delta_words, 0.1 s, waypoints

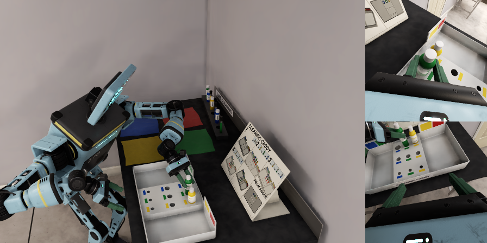R -291 1063 1085, 76 64 13, 17 0 -99, 110. L 9 1115 1235, 52 57 -63, -78 1 -63, 35. Base. Camera 1216, -1 53 85, 100 2 0

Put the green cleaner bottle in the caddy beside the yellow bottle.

R up 1 tipaway 0 L down 22 ccw 1 close 34 B500500500
